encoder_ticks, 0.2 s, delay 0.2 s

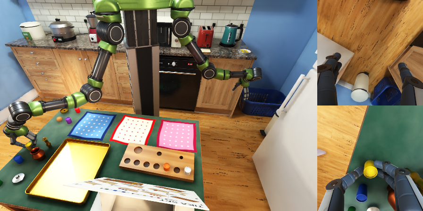R joints 62 28 79 -19 -72 -152, 340 -775 832, -1 0 -100, -1 100 0, 21, tips 0 -21 144, 12 17 147, -12 19 147. L joints 65 32 64 -38 -110 -74, 253 739 773, 0 0 -100, -100 0 0, 126, tips 0 75 145, 12 -74 147, -12 -74 147. Torso joints 561. Base. Camera 1066 -264 1534, -74 25 -63, 32 95 0
2751,2369,2947,1835,1233,317,21,0,-21,144,12,17,147,-12,19,147,2787,2407,2771,1613,797,1211,126,0,75,145,12,-74,147,-12,-74,147,561,0,0,2048

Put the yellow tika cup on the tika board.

2750,2370,2959,1837,1220,313,6,0,-11,141,12,7,144,-12,9,144,2787,2407,2771,1613,798,1211,126,0,75,145,12,-74,147,-12,-74,147,562,0,0,2048
